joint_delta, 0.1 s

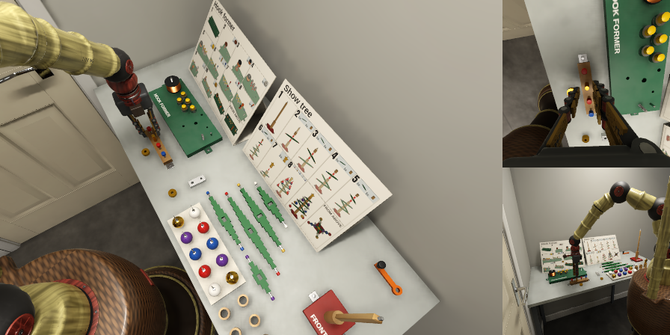R joints -38 18 38 85 0 39 145, 484 355 83, 0 0 -100, 96 -29 0, 28. Torso joints 244. Base. Camera 350 -272 877, 32 33 -89, 73 -69 1

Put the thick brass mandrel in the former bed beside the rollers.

R500515508495500481500500 B500500500
